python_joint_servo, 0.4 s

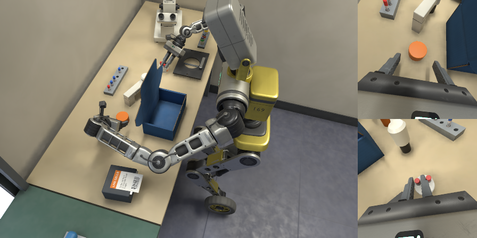R joints 30 87 -46 118 -68 36 -44, 414 -264 50, 42 61 -67, 83 -56 0, 18. L joints 63 35 -47 63 -78 91 -75, 542 169 70, -9 -70 -71, -99 12 0, 84. Torso joints 319. Base. Camera 145 850 1112, 9 -58 -81, -98 -20 3
right.servo_j([0.528, 1.525, -0.801, 2.063, -1.184, 0.637, -0.765])
right.gripper.move(0.018)
left.servo_j([1.103, 0.605, -0.829, 1.095, -1.356, 1.596, -1.310])
left.gripper.move(0.084)
torso.move(0.319)
base.move(0.000, 0.000, 0.000)

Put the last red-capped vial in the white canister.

right.servo_j([0.588, 1.594, -0.711, 2.110, -1.120, 0.744, -0.701])
left.servo_j([1.104, 0.604, -0.829, 1.092, -1.356, 1.597, -1.311])
